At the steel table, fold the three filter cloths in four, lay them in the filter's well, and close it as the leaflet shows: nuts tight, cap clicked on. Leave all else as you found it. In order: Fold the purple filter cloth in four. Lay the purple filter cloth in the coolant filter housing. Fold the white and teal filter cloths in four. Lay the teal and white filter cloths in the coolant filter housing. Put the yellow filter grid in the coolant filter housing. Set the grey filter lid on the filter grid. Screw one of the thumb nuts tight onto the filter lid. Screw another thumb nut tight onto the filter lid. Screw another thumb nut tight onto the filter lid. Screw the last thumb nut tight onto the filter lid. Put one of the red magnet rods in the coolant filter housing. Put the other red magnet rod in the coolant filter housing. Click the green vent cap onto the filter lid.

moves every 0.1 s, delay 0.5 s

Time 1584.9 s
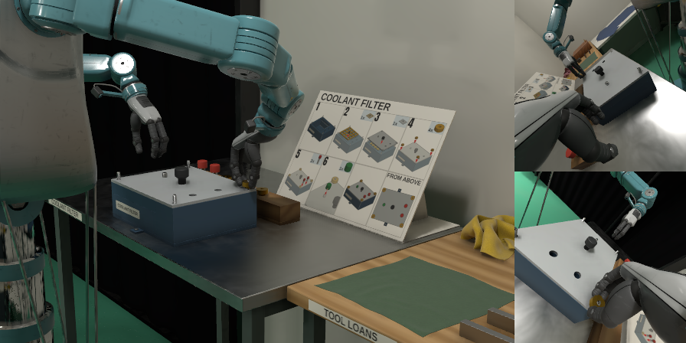C514 R495604633500600500442501582020t515530624i524562625m506566624e498527553 L431600693500600500426500567049t515486624i522421625m504421625e346545699

R501500501500518500500e502479508
R500500501500517500500e501487505
R499500500500517501500
R500500501500517501500t502527489i498488495m500487495
R501500501500512500500t503524491i498489497m500488496
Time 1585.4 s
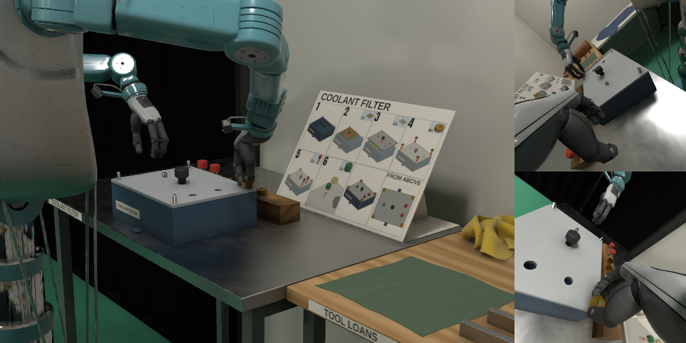C514 R495604634501600500474500597020t515530624i524561625m506566624e500519550 L431600693500600500426500567049t515486624i522421625m504421625e346545699

Rt503521493i498492498m500490497
hold
Rt502522492i498490496m500489496
R500500500500501500500t503527490i498487495m500487495
R500500501500508500500t503530488i498485495m500485494
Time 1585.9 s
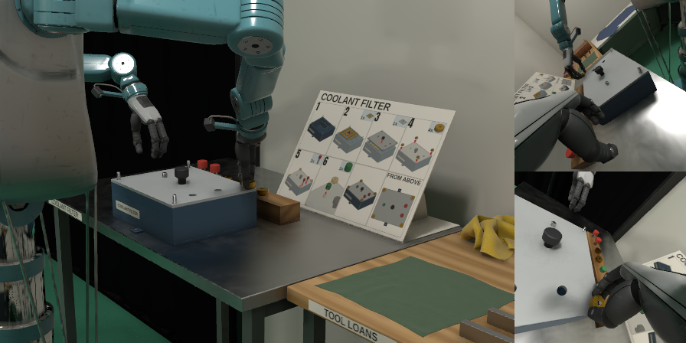C514 R494604634500600500505500600019t514530624i524561624m506567624e501516550 L431600693500600500426500567049t515486624i522421625m504421625e346545699

R500500502500515500500
R500500502500518500500i497486495
R500500501500519500500i497487495
R501500501500519500500
R501500501500519500500t504528489i497489495m500487494
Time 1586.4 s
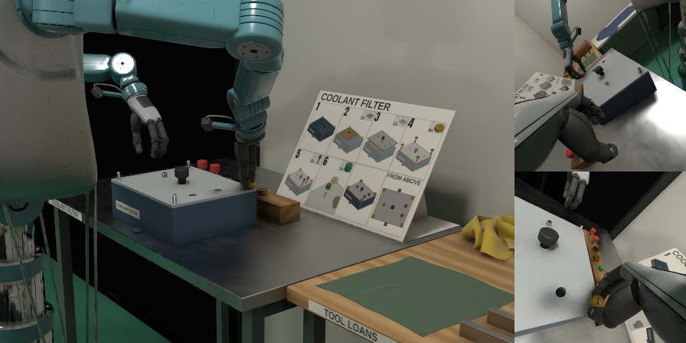C514 R494604634500600500507500600020t515530624i524562625m506567625e501518549 L431600693500600500426500567049t515486624i522421625m504421625e346545699

R501500501500519500500t503521493i498492497m500490496
R501500501500519500500
R500500501500519499500
R500500501500519499500t502523492i498491497m500489496
R500500501500518500500t502521493m500490496e496505511
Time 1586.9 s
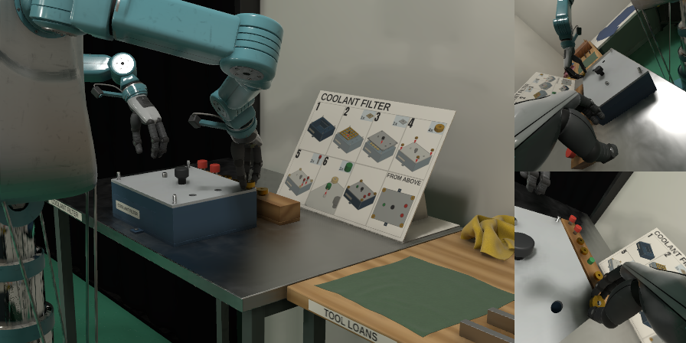C514 R494604634500600500541500591019t514529624i524560625m506567625e499526546 L431600693500600500426500567049t515486624i522421625m504421625e346545699

R500500501500517500500t503525491i497490496m500488495
R500500501500511500500t503521493i498491497m500490496
hold
hold
R501500500500507500500t504526490i498489496m500487495
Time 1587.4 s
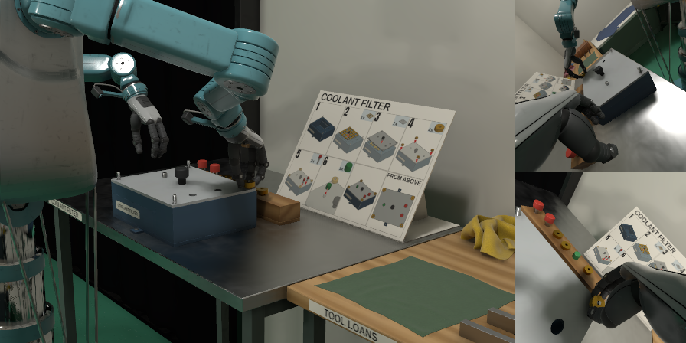C514 R495604635500600500570500571020t515529624i524561625m506567625e497532549 L431600693500600500426500567049t515486624i522421625m504421625e346545699

R501500501500515500500t503521493i498491497m500489496
R501500501500519500500
R501500501500519500500t503524491i497490496m499488495
R501500501500519500500t504528490i497488496m499486495e494504516
R501500501499519500500t503524491i498490496m499488495
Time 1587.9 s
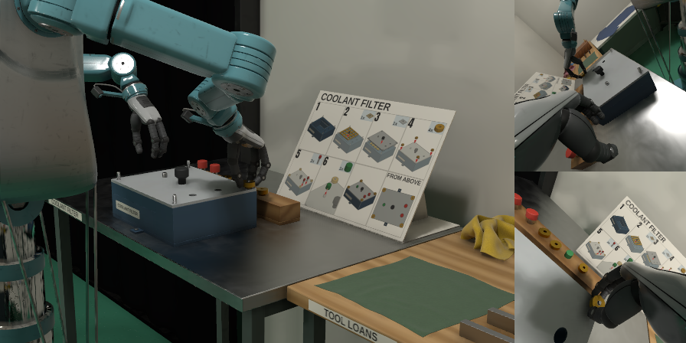C514 R495604635500600500579500562020t514529624i524561625m506567625e496533552 L431600693500600500426500567049t515486624i522421625m504421625e346545699

R501500501499519500500t503521493i498491497m500490496
R500500501500519500500t503524491i498490496m500488495
R500500501500518500500t503523492i498491497m500489496
R500500500500517500500t504524491i498490496m500488495
R500500500500511500500t503523492i498491497m500489496
